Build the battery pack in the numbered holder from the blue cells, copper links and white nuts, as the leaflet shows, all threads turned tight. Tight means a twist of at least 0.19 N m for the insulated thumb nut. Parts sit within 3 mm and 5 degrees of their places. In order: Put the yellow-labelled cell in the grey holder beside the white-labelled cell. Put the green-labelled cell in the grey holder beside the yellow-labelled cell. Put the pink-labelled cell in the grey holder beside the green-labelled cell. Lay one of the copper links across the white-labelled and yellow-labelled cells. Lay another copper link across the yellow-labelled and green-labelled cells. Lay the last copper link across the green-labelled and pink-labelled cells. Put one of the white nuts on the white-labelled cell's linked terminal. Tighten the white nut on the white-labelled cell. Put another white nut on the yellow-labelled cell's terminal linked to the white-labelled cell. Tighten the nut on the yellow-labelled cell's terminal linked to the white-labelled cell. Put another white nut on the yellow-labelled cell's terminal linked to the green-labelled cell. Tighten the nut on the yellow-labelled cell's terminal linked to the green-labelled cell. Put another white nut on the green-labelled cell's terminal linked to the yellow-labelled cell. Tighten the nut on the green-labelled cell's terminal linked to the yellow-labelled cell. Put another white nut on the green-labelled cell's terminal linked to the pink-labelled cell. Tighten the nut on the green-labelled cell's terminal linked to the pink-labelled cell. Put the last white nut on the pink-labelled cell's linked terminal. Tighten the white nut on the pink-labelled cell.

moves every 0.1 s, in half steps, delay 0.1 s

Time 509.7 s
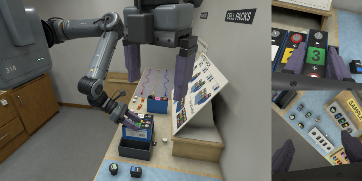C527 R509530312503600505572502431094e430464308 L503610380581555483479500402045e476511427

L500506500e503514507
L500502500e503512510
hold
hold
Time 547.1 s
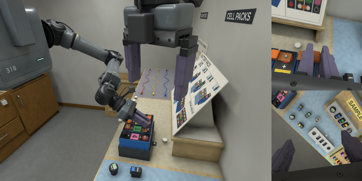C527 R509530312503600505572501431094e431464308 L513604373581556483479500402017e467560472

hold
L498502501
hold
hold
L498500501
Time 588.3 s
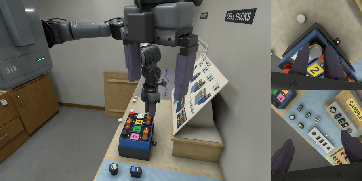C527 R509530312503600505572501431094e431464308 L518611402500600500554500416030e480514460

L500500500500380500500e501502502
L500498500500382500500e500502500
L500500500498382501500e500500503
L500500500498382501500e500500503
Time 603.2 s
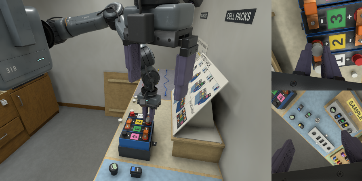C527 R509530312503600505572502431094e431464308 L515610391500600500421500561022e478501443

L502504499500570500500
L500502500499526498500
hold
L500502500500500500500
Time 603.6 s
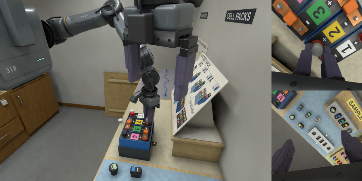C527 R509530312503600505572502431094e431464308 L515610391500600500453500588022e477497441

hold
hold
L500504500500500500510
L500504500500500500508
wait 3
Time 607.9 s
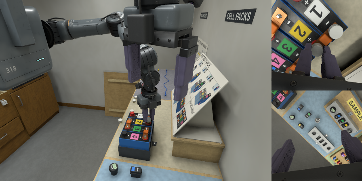C527 R509530312503600505572502431094e431464308 L514610390500600500597500523023e480509448

L502500503500618500492
L502500503502618499500
L502500503502618499500e496484488
L504500502502618499500e498492497
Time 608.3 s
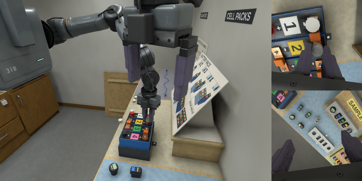C527 R509530312503600505572502431094e431464308 L514610390500600500579500439023e478502444

L505500503500618500500e499496498
L505500503500620500500e500500500
L507500502500618497500e501502502
L506500501500618497500e501502504
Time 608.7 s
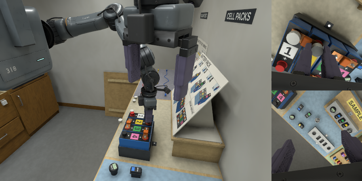C527 R509530312503600505572502431094e431464308 L514610390499600500501500400023e478501444

L506500501499618498500e500498503
L506500501499618498500e498494501
L504500499499618498500e500498503
L504500499499618498500e501502504
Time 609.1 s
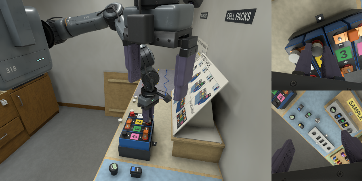C527 R509530312503600505572502431094e431464308 L514610391500600500422500437023e478501443

L503500498499618498500e501504502
L503500498499620498500e501504502
L503500498498618501500e500500500
L502500499498618501510e500500500
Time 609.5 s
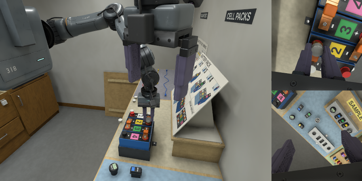C527 R509530312503600505572502431094e431464308 L514610391500600500402500521023e478501444

L500500497500618500508
L500500497500610500500
L499500498498570501500
hold
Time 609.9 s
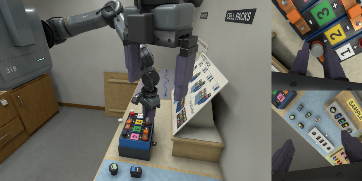C527 R509530312503600505572502431094e431464308 L515610390500600500449500586033e477498441

L501500502500502500500
hold
L500500500
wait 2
L500500500500450500500e508522517
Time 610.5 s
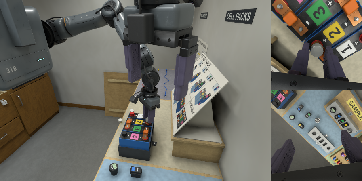C527 R509530312503600505572502431094e431464308 L515610390500600500453500588031e477498441

L500500500500400500500e514542530
L501500502500384500500
L500500500500384500500
L500500500500382500500
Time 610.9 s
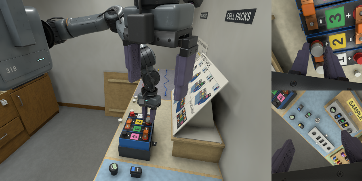C527 R509530312503600505572502431094e431464308 L515610390500600500407500537031e479506447

L500500500500382500500
L500500500500382500500
L500500500500382500500e502520506
L500502500500382500500
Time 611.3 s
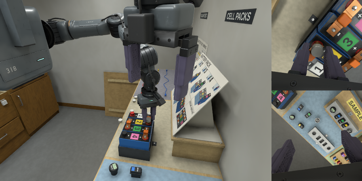C527 R509530312503600505572502431094e431464308 L515610390500600499408500461031e480511449

L502500499500382500500
L498502501501382502500e501514502
L500500500500382500500e500500500
L502498499500382500500e500496500
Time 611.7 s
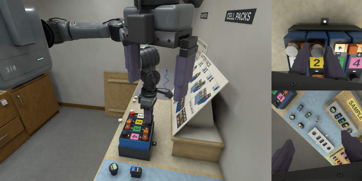C527 R509530312503600505572502431094e431464308 L515610391500600500473500404031e480515450

Re498500501 L500500500500380500500e500498497
L498500501501380502500e500500497
L500498500500382500500e499494498
Re500502500 L500502500500382500500e499502498
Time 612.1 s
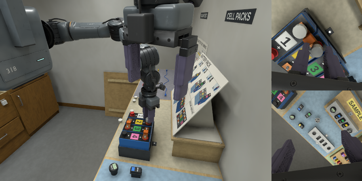C527 R509530312503600505572501431094e431464308 L515610390500600500559500419031e480515450

L498500501500382500500e499500498
L502498499500382500500e499492496
L498504501501382502500
L500500500500380500500e501502502
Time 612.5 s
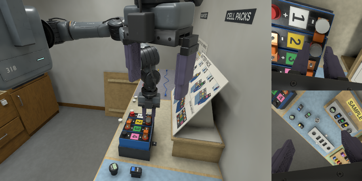C527 R509530312503600505572502431094e431464308 L515610391500600500600500495031e480514450

L500500500500382500500e500494500
L502498499500382500500e500502500
L500502500500380500486e500512503
L500500500500382500500
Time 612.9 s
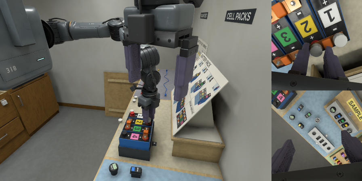C527 R509530312503600505572502431094e431464308 L515610390500600500566500575031e480515450

L499500498500398500500e498518504
L500500500500480500500
L500500500500570500500
L501500502500612500500e498470491
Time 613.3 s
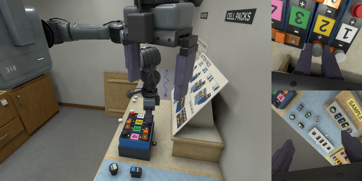C527 R509530312503600505572501431094e431464308 L515610390500600500513500599023e480517450

L501500502500618500500
L501500502500620500493
L501500502500620500504e497470490
L501500502500618500500
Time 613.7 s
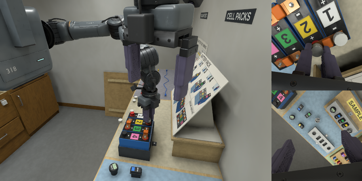C527 R509530312503600505572502431094e431464308 L514610390499600500590501544022e480510448

L501500502500618500500e494466487
L501500502499618498500
L502500503500618497500
L502500503502618499500
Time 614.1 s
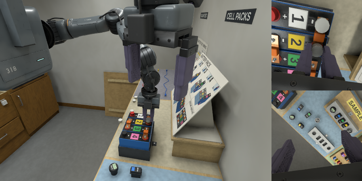C527 R509530312503600505572502431094e431464308 L514610390499600500595500468022e479505446

L502500503502620499500e497488493
L504500502500618497500e499494498
L504500502500618500500e500498500
L504500502500618500500e500500500
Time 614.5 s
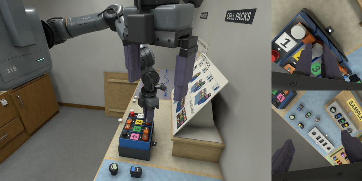C527 R509530312503600505572502431094e431464308 L514610390500600500534500406022e478501444

L504500502499618498500e501502504
L503500500499618498500e500498503
L503500500499618498500e499494498
L503500500499618498500e500498500
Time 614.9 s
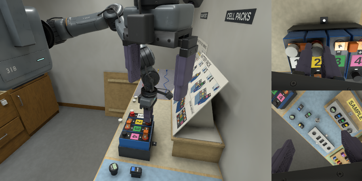C527 R509530312503600505572502431094e431464308 L514610390500600500448500415022e478501444

L503500500499618498500e502506506
L503500500499618498500e501502502
L503500500500620500500e499498498
L502500499500620500500e500502500
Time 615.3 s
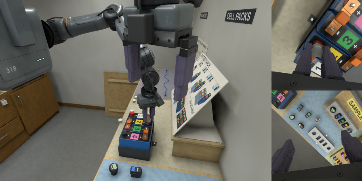C527 R509530312503600505572502431094e431464308 L514610391500600500401500487022e478501444

L502500499500618500510e500500500
L502500499500618500508
L502500499500610500500
L500500500500568500500
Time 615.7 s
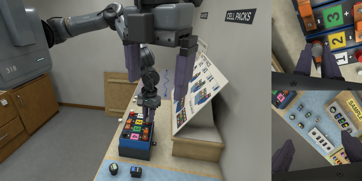C527 R509530312503600505572502431094e431464308 L514610390500600500428500570022e478500443

L498500501500524500500
L500500500500504500500
hold
L500500500
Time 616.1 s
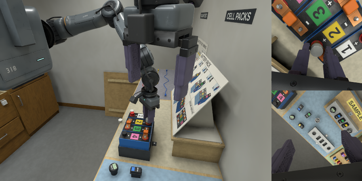C527 R509530312503600505572502431094e431464308 L515610390500600500453500588030e477498441

hold
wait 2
L500500500500450500500e507520515
L500500500500400500500e514544530
L500500500500382500500
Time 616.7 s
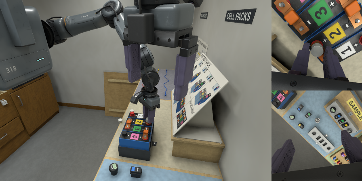C527 R509530312503600505572502431094e431464308 L515610390500600500432500573030e478502444

L500500500500384500500
L500500500500382500500
L500500500500382500500
L500500500500382500500e503524510
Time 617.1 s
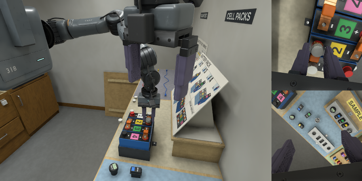C527 R509530312503600505572502431094e431464308 L515610390500600500400500504030e480508447

L500502500500382500500
L500502500500382500500
L500500500500382500500e502522509
L500500500500382500500e501512504
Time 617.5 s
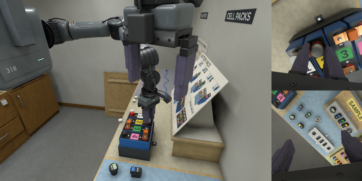C527 R509530312503600505572502431094e431464308 L515611390500600500434500425030e480514450

L500500500500382500500e500500500
L502500499500382500500e498494494
L500500500500382500500e500494497
Re500500500 L498500501500380500500e499498498
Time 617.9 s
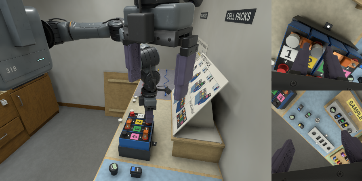C527 R509530312503600505572502431094e431464308 L515610390500600500518500402030e480515450

L500500500500382500500e499500498
L498502501501382502500e500504497
L502498499500382500500e500496497
L500500500500380500500e499498498
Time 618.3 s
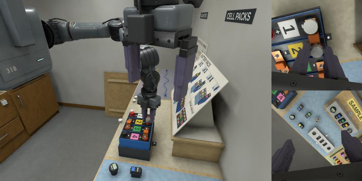C527 R509530312503600505572502431094e431464308 L515610391500600500588500452030e480515450

L498500501500382500500e498506501
L498500501500382500500e497500500
L502500499500382500500e503498500
L500500500500380500500e500502500
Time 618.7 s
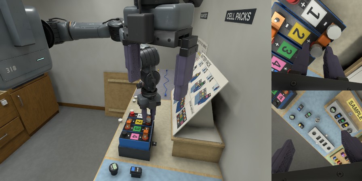C527 R509530312503600505572501431094e431464308 L515610391500600500592500539030e480515450

L502498499500380500487
L498502501500382500500
L500500500500398500500e501514504
Re500498500 L500500500500482500500e499480496
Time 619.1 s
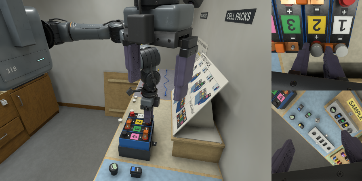C527 R509530312503600505572502431094e431464308 L515610390500600500527500596030e480518450

L500500500500570500500
L500500500500610500500e498464491
L501500502500620500493
L501500502500622500500
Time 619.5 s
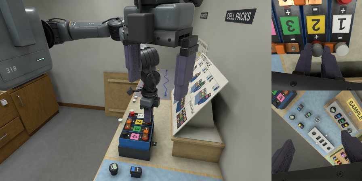C527 R509530312503600505572502431094e431464308 L515611390500600500552500586022e480513449

L501500502500618500500
L501500502500618500500
L501500502500620500500
L501500502500620500500
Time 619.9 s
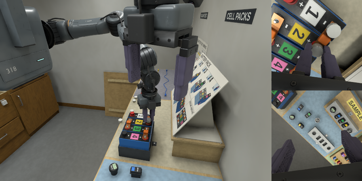C527 R509530312503600505572502431094e431464308 L514611390500600500599500513022e480507447

L502500503500618500500e492464483
L502498503502618499500e494476487
L502498503500620497500e498490494
L504498502499618498500e500498500
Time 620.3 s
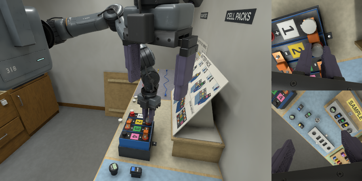C527 R509530312503600505572502431094e431464308 L514611390500600500571500430022e478502444

L504498502500618500500e500500500
L503498500500620497500e500500500
L503498500499620498500e500498500
L503498500500618500500e499494498
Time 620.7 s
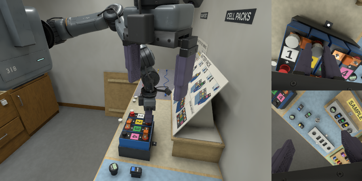C527 R509530312503600505572502431094e431464308 L514611390500600500490500401022e478501444

L503498500499618498500e500498500
L503498500499618498500e501502504
L503498500500618500500e501504504
L503498500500618500500e500498500
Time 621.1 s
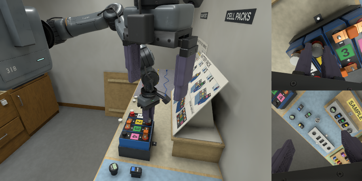C527 R509530312503600505572502431094e431464308 L514611391500600500416500446022e478501444

L502498499500620500500e499496498
L502498499500620500500e500500500
L502498499500618500510e500500500
L502498499500618500508
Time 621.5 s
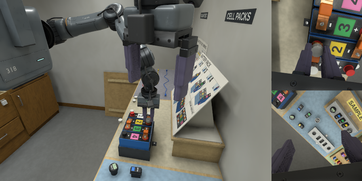C527 R509530312503600505572502431094e431464308 L514611391500600500405500532022e478501444

L502498499500610500500
L500498500500570500500
hold
hold
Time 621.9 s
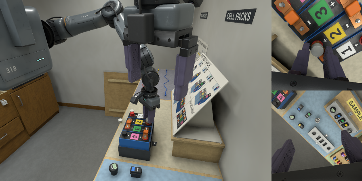C527 R509530312503600505572502431094e431464308 L515610390500600500452500588030e477498441

hold
hold
hold
L500500500500450500500e507520515
L502500499500402500500e515550532
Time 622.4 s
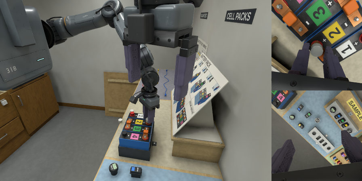C527 R509530312503600505572502431094e431464308 L514610390500600500449500586030e477498441

L500502500500384500500
L500502500500382500500
L500500500500382500500
L500500500500382500500
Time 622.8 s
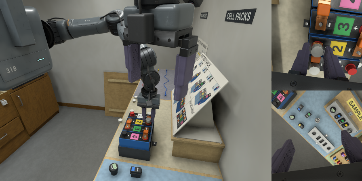C527 R509530312503600505572502431094e431464308 L515611390500600500401500515030e480507447

L500500500500382500500e503520510
L501500502500380500500
L500500500500382500500
L499502498500382500500e502522506
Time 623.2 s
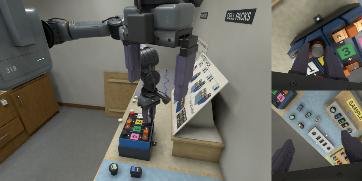C527 R509530312503600505572502431094e431464308 L515611391500600500427500432030e480513449

L500500500500382500500e502504503
L501500502500382500500e501498502
L502500499500382500500e499494496
L499500498500380500500e499504498
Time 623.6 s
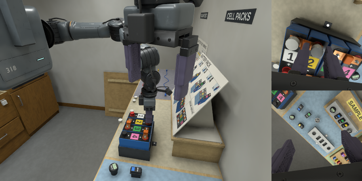C527 R509530312503600505572502431094e431464308 L515611391500600500507500400030e480515450

L500498500500382500500e501500502
L500502503500382500500e500496500
L502500499500382500500e499494496
L498502501501382502500e500504497
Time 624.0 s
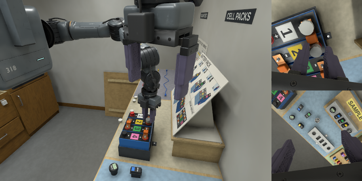C527 R509530312503600505572502431094e431464308 L515611390500600500588500453030e480515450

L500498500500382500500e500498500
L500500500500382500500e501498502
L500500500500382500500e501498502
L500500500500380500500e499500498
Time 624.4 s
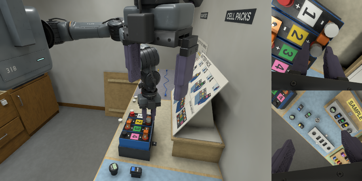C527 R509530312503600505572502431094e431464308 L515611390500600500596500528030e480515450

L500500500500380500500e502504503
L500500500500382500482e502502503
L500500500500382500500
L499500498500398500500e504516505
